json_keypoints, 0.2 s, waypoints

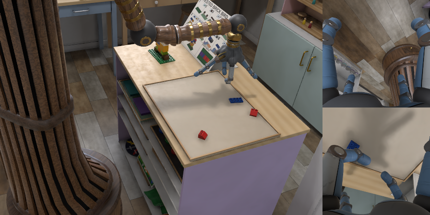R 551 -608 875, 0 1 -100, 87 49 1, 41, tips 0 -30 163, 144 0 159, 0 30 162, -144 0 160. L 429 492 641, 0 0 -100, 85 -53 0, 195, tips 0 110 179, 110 0 179, 0 -110 179, -110 0 179. Base. Camera -848 -930 1787, 71 33 -62, 46 -89 5
{"right": {"points": [550.7, -609.4, 994.9, 524.0, -622.6, 874.7, 577.2, -592.7, 875.1], "thumb": [0.0, -30.4, 162.9], "index": [144.0, 0.0, 159.4], "middle": [0.0, 30.2, 162.3], "ring": [-143.5, 0.0, 159.8]}, "left": {"points": [428.8, 492.4, 760.7, 520.0, 435.3, 640.6, 337.4, 549.6, 640.8], "thumb": [0.0, 109.7, 178.9], "index": [109.8, 0.0, 178.8], "middle": [0.0, -109.8, 178.8], "ring": [-109.8, 0.0, 178.8]}, "base": [0.0, 0.0, 0.000]}

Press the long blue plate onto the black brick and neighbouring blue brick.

{"right": {"points": [533.8, -651.5, 979.6, 508.2, -668.8, 859.6, 559.2, -634.6, 859.5], "thumb": [0.0, -30.6, 163.1], "index": [146.3, 0.0, 157.3], "middle": [0.0, 29.7, 162.3], "ring": [-146.8, 0.0, 156.6]}, "left": {"points": [428.9, 492.0, 760.8, 520.1, 435.0, 640.7, 337.5, 549.3, 640.9]}, "base": [0.0, 0.1, 0.000]}
